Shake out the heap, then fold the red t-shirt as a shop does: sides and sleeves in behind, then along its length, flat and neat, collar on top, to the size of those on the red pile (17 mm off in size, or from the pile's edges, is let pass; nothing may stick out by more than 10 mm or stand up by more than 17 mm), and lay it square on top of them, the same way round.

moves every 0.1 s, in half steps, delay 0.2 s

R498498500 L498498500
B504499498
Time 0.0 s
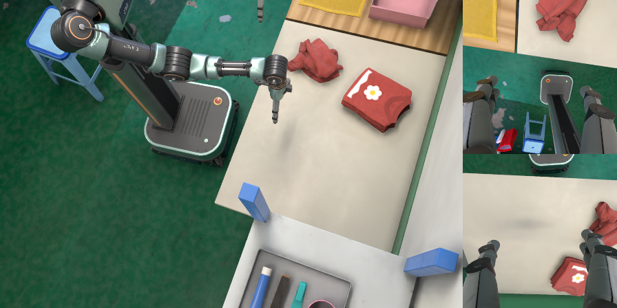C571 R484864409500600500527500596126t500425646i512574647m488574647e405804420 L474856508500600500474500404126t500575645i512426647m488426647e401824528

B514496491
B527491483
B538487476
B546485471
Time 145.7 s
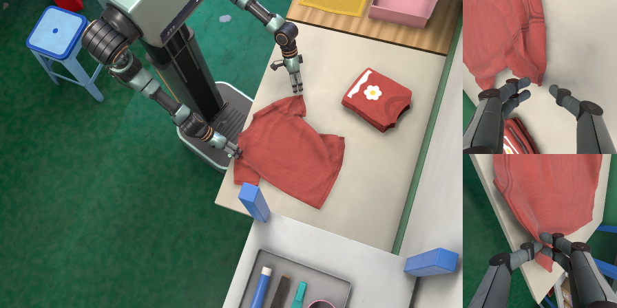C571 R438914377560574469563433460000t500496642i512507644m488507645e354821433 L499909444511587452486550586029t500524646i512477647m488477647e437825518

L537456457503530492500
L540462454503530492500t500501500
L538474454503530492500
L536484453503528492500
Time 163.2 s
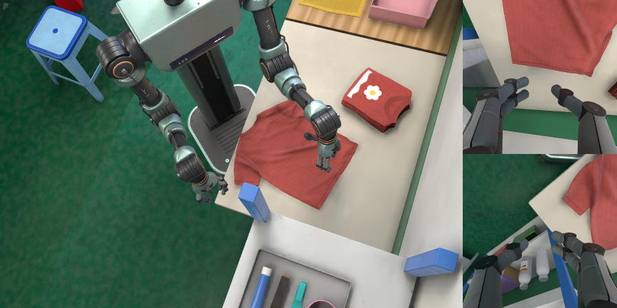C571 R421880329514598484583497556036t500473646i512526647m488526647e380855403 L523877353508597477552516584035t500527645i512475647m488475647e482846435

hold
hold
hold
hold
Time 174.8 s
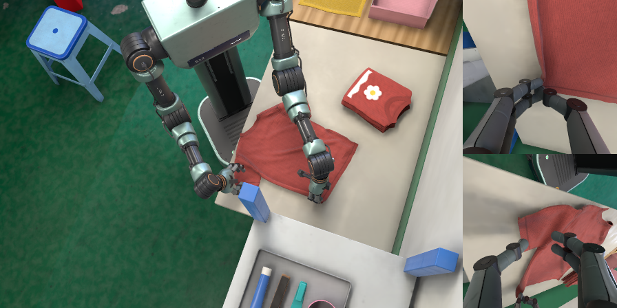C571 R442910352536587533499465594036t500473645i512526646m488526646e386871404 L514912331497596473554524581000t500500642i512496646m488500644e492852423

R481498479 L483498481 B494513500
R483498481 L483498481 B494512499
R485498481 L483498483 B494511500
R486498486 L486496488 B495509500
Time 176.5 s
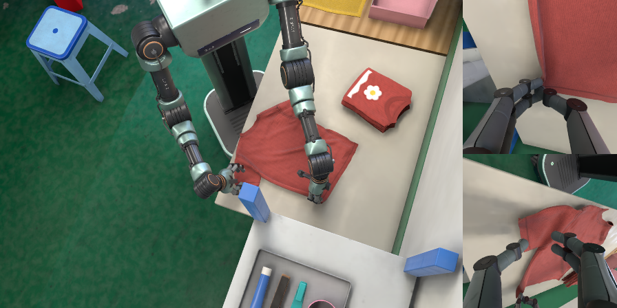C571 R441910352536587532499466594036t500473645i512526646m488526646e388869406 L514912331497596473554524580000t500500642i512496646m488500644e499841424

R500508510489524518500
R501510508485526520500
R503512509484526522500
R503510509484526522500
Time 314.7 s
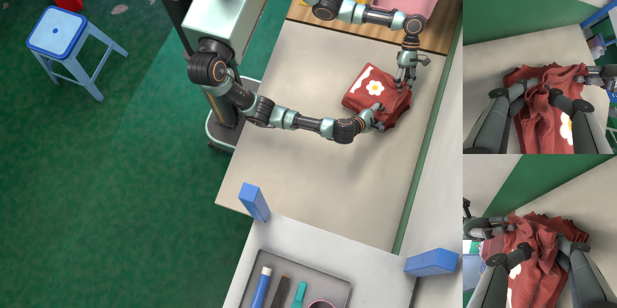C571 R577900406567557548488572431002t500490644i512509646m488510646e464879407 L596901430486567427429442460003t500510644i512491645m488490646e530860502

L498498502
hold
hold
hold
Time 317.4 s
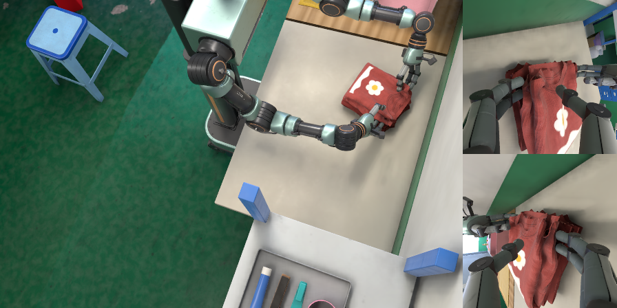C571 R574897402561559553482576437051t500465646i512533647m488534646e465877401 L598898431479570432435438456051t500535645i512466647m488466646e536852501

R491496494 L501496508502498498500
R493494495498500502500t500496500i500504500m500503500 L501496506t500504500i500497500m500497500
R493494493 L501496506502498498500
R493496493498502502500t500497500i500503500m500503500 L501494506503498496500t500503500i500497500m500497500
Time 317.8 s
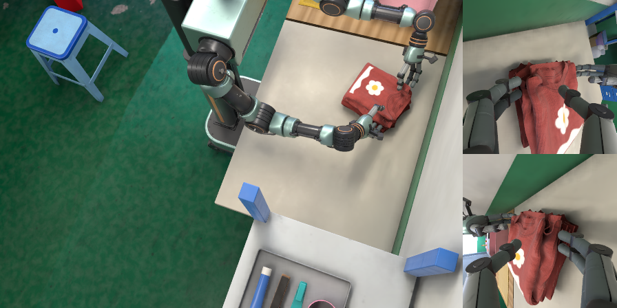C571 R572897400561560552480575437059t500461645i512537647m488538646e464878400 L599898433480571433435439455059t500539645i512463647m488462646e536852501

R493496493497502504500 L501496506
R493496495495502503500 L501496504503500496500
L499498504502500498500
hold
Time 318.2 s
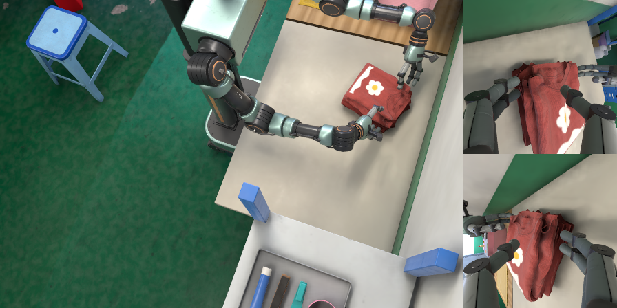C571 R571896399560562550478573435065t500458645i512540647m488540646e464878399 L600897434482572434434441453065t500542645i512460647m488460646e536853501

R498498500
hold
Rt500501500
R498494502t500504500i500497500m500497500
R498490502502500500500t500503500 L498496502500498498500t500499500
R496482501504498501500t500506500i500495500m500495500 L500498502501498496500
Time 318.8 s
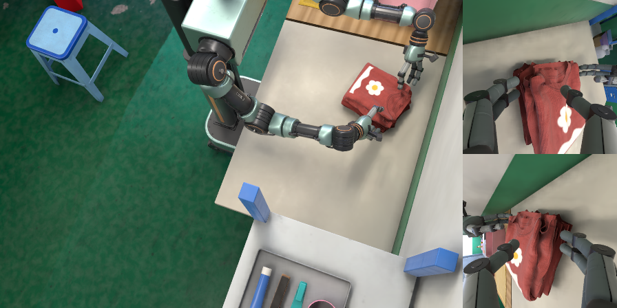C571 R571896398560563549478572435065t500458645i512540647m488540646e464878399 L600897434482573434434442453065t500542645i512460647m488460646e536853501

R494476501506498503500t500513498i500490499m500489499 L500498500501498496500i500501500m500501500
R491474503506498503500t500502500i500499500m500499500 L500498500499498496500
R491476505506498503500t500508499i500492499m500493499 L500498500499496494500
R489478508508496503500t500499501i500499500m500500501 L502498502501496494500t500499500
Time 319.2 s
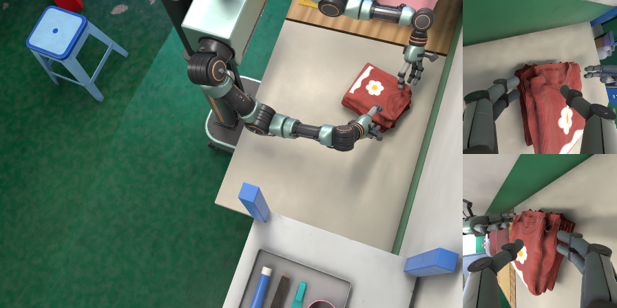C571 R570892398559562551477574437048t500468645i512533647m488533646e464877398 L601897434485574434433443452065t500541645i512460647m488460646e535854502

R488482512510494504500t500506500i500495500m500495500 L502498500501496494500
R488486524512494504500t500500501i500498501m500498501 L502498500499496494500t500496500i500503500m500503500
R488490537513494506500t500505499i500496499m500496499 L500498500499496494500t500499500i500501500m500501500
R486492550515494507500t500512497i500490498m500490498 L502498502499496494500t500496500i500503500m500503500
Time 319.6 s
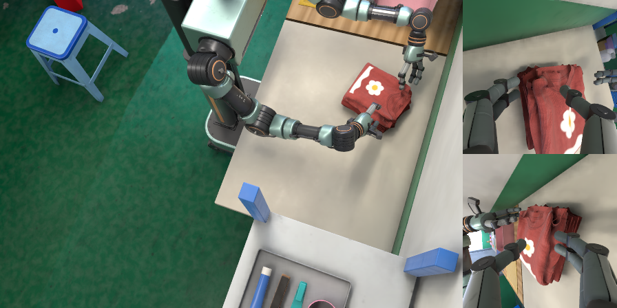C571 R568889401556560557477577441043t500471645i512530646m488531646e465876397 L602897434490574434432446450063t500541645i512460647m488460646e534856502

R485492556515494505500t500504500i500495500m500495500 L502498502499496494500t500501500i500501500m500501500
R485494552513494504500t500499501i500500501m500500501 L502498502501496494500t500501500
R487496544512494504500t500503500i500497500m500497500 L500498500501498494500t500501500
R486498538510494504500t500500501i500498501m500498501 L500498498501498494500
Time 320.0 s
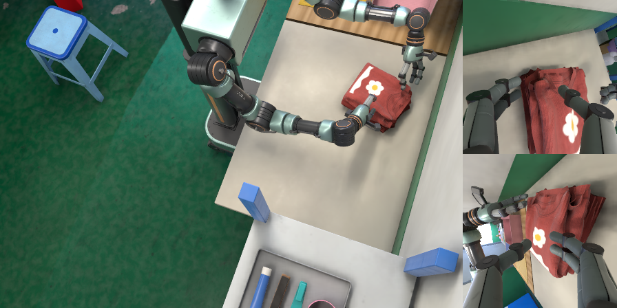C571 R565887411551556566477582448029t500478644i512523646m488524646e465877401 L603897434495574433432449448059t500538645i512462647m488462646e532859503

R484500534510496504500t500504499i500496499m500496499 L502498500499496494500t500499500i500501500m500501500
R485502530508496503500t500500501i500498501m500498501 L502498500499496494500
R487502528506496501500t500505499i500496499m500497499 L502498500499496494500
R488504526506496501500t500512496i500491497m500491497 L500498500501496494500
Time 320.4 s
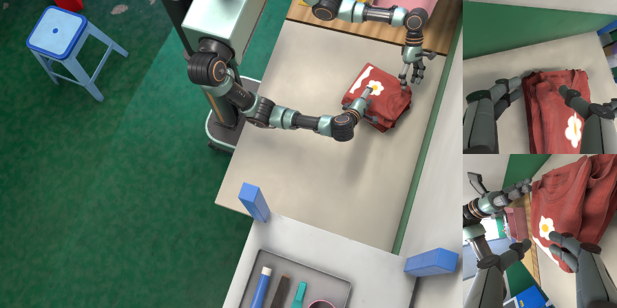C571 R563887419547552571476585454026t500478645i512521646m488522646e464879406 L604898434500574433431452446059t500539645i512463647m488463647e530861503

R488508524508496503500t500501500i500499500m500498500 L500500500501496494500
R489508520508498503500t500503499i500496499m500496499 L502498500499498494500t500499500
R490506515506498501500t500497503i500501502m500501502 L502498500499498496500
R492504511504498501500t500500501i500500501m500500501 Lt500496500i500503500m500503500
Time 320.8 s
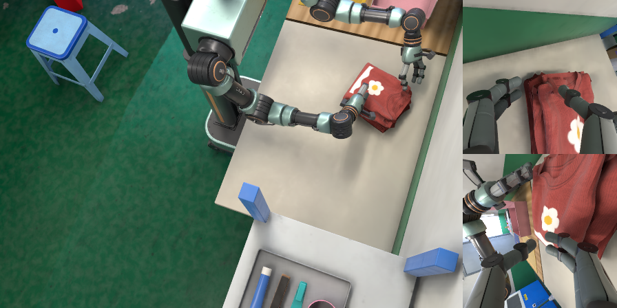C571 R560888425544549575476587457015t500485643i512517645m488517645e463879410 L604898434505574433430455444058t500538645i512463647m488463647e528862503

R495502507t500509497i500494498m500493498 L498498500500498498500t500499500i500501500m500501500
Rt500501500i500499500m500499500
Rt500508497i500493498m500493498
Rt500495503i500502502m500502502
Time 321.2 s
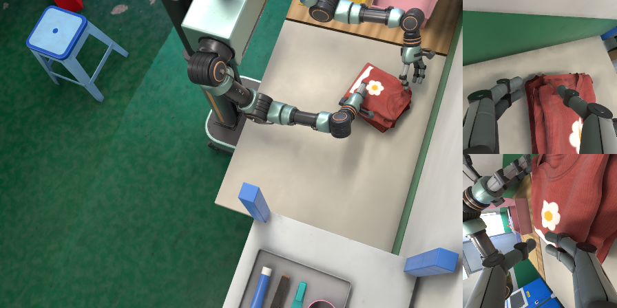C571 R559890427543548577475588459009t500488643i512514645m488514645e462880411 L605898434507574433430456444055t500536646i512464647m488464647e527863503

Rt500502500i500498500m500498500
Rt500495502i500503501m500503501
R498500500
R498502500t500496501i500502501m500502501 L498502500
R496506499 L500506500
R496508501 L498508500
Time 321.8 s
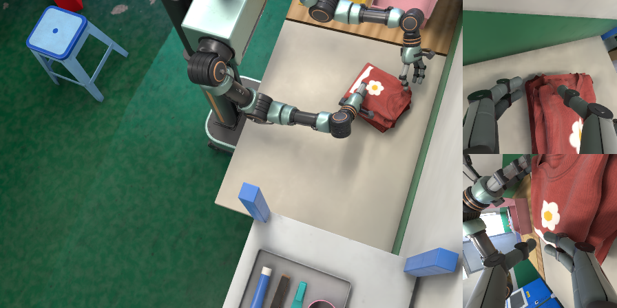C571 R559890427543548577476588459012t500485645i512514646m488515646e462880411 L605898434507574433430456444056t500537646i512464647m488464647e527863503

R498508502 L498508500
R500506500 L498508500
R498506500 L500508500
R498506500 L500508500
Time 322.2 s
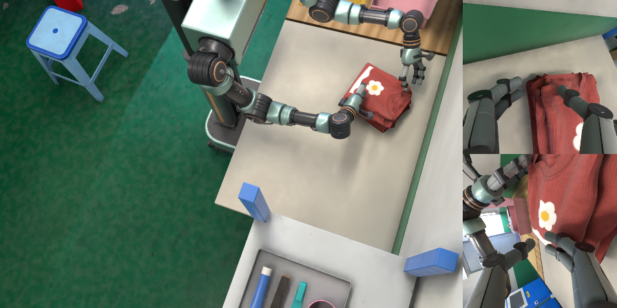C571 R559892427543548577476588459014t500484645i512515647m488515647e462880411 L605900433507574433430456444056t500537646i512464647m488464647e527863503

R498508500 L498508502
R498508500 L498510502
R498508502 L500512502
R498506502 L502508500
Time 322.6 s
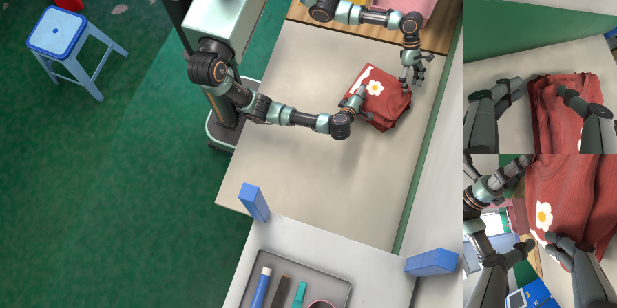C571 R559894427543548577476588459014t500484645i512515647m488515647e461880411 L605902433507574433430456444056t500537646i512464647m488464647e527863503

R498506502 L502508500
R498506500 L500508500
R498508500 L500508502
R498508500 L500504500
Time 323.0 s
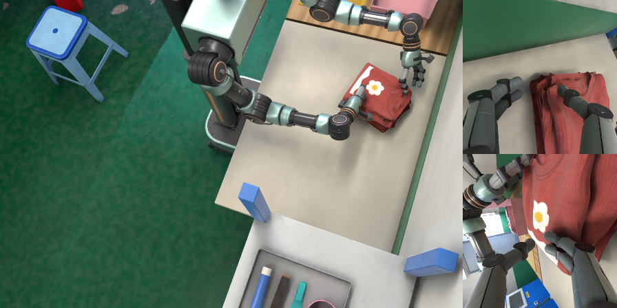C571 R559896427543548577476588459014t500484645i512515647m488515647e461881411 L606905433507574433430456444056t500537645i512464647m488464647e528863503

R498508500 L500504500
R498508500 L500502500
R498508502 L500500500
R498510502i500501500
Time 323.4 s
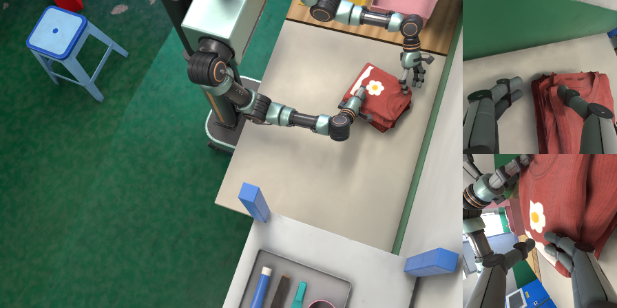C571 R559897427543548577476588459013t500484645i512514647m488514647e461881411 L606907433507574433430456444056t500537645i512464647m488464647e528862503

R500510500
R498510500i500503500
R498496502i500504501m500504501
R500496502i500505501m500505501
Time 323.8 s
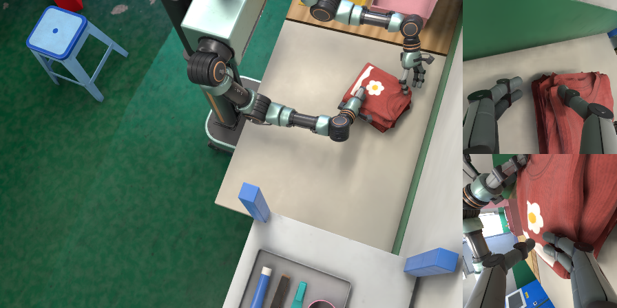C571 R559899427543548576476588459011t500484645i512512646m488512646e460881411 L607907433507574433430456444056t500537645i512464647m488464647e528862503

Ri500506501
Ri500505501m500505501
Ri500505502
Ri500505502
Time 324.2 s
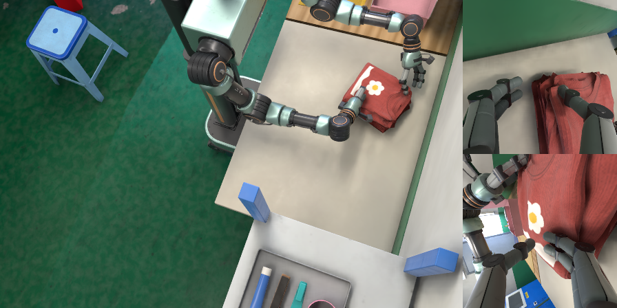C571 R559898427543548576475588459013t500484645i512513646m488514646e461881411 L607907433507574433430456444056t500537645i512464647m488464647e528862503

Rm500504501
L502500500
L504500501
L506498499t500499500
L506498499
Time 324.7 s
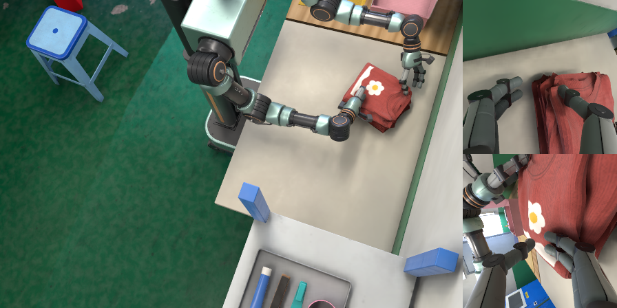C571 R559898427543548576476588459014t500484645i512515647m488515646e461881411 L607907433507574433430456444056t500537645i512464647m488464647e529862503

Rm500504501 L506498499
L509498497
L511498498
L509498497
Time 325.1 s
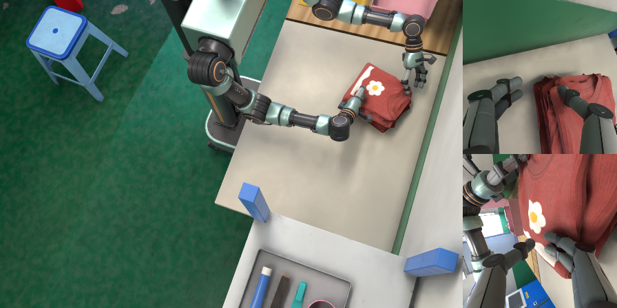C571 R559898427543548576476588459014t500484645i512515647m488515646e461881411 L609907433507574433430456444056t500537646i512464647m488464647e530860502

L506498499
L504496499
Rm500504502 L502494500
Ri500505501 L502488500
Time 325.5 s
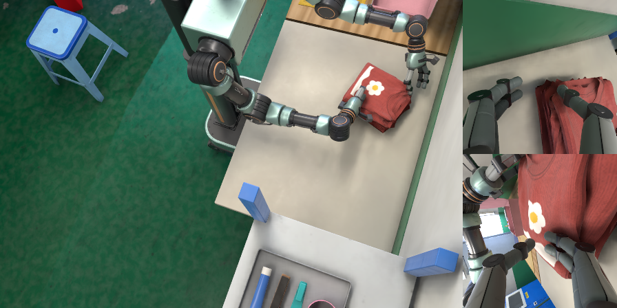C571 R559898427543548576476588459014t500484645i512515647m488515646e461881411 L611907433507574433430456444056t500537646i512464647m488464647e532857501

L500480500
Rm500504501 L500476502
Ri500504501 L497474504
L495472505
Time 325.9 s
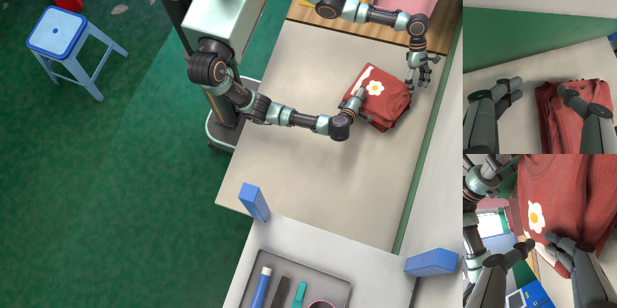C571 R559898427543548576476588459014t500484645i512515647m488515647e461881411 L611904432508574433430456444055t500537646i512464647m488464647e533857501

Rm500503500 L493472507
L490476509
L490480509
L493486505
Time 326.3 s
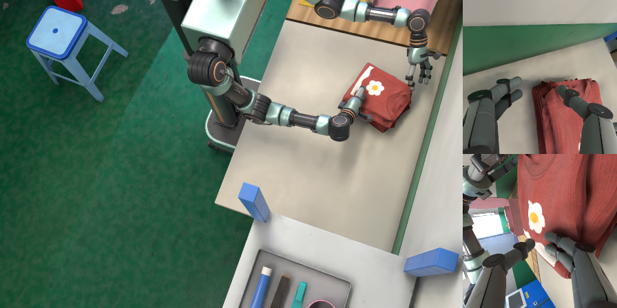C571 R559898427543548576476588459014t500484645i512515647m488515647e461881411 L611899434508574433430456444055t500537646i512464647m488464647e532858502

hold
L496498501
hold
hold
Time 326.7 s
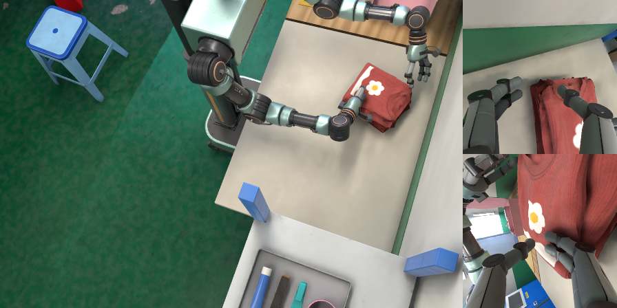C571 R559898427543548576476588459014t500484645i512515647m488515647e461881411 L610896435507574433430456444055t500537646i512464647m488464647e531859503

R498500500
R498496500
R498490500
R498486500
R498480498502498500500
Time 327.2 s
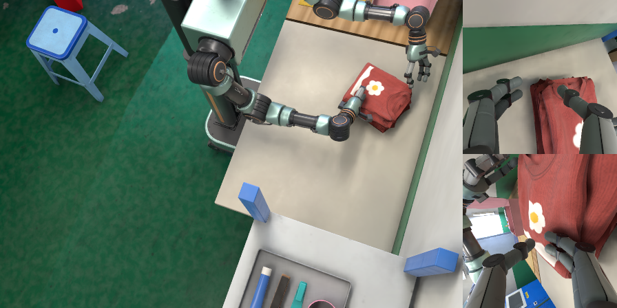C571 R559898427543548576475588459014t500484645i512515647m488515647e461881411 L609897435507574433430456444055t500537646i512464647m488464647e531860503

R500476498i500501500m500501500
R503476496i500499500m500499500 L498498500
R505476495i500497499m500498499
R512476488m500497499
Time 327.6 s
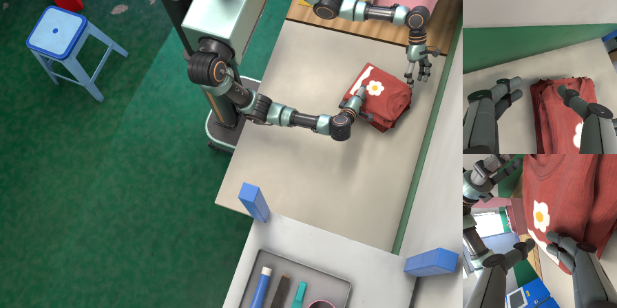C571 R559894427542548577475588459017t500484645i512518647m488518647e462880410 L610897435507574433430456444055t500537646i512464647m488464647e531860503

R519478481
R522482477m500499500
R524488478500502500500i500499500
R526494478500506500500
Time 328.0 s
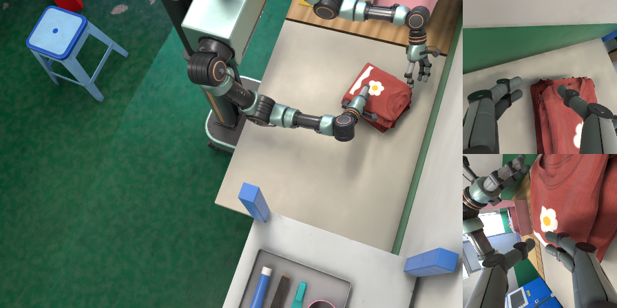C571 R562890424542547577475588459015t500484645i512516647m488516646e465878407 L610897435507574433430456444055t500537646i512464647m488464647e531859503

R526496478498508500500
R528498476498510500500
R530498477498510500500
R528500478498508502500
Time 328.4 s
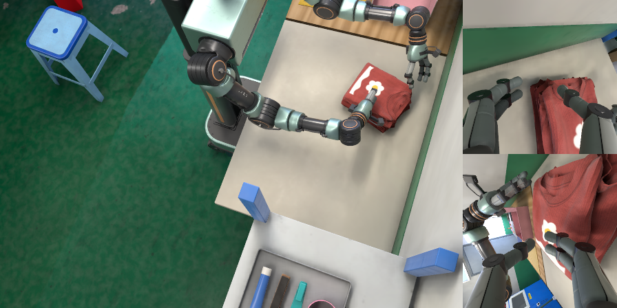C571 R568889419545548576474588460014t500484645i512515647m488515647e469876403 L610897435507574433430456444055t500537646i512464647m488464647e531859503

R526500480498508502500
R519498485498506500500
R510498491498504500500
R503498496
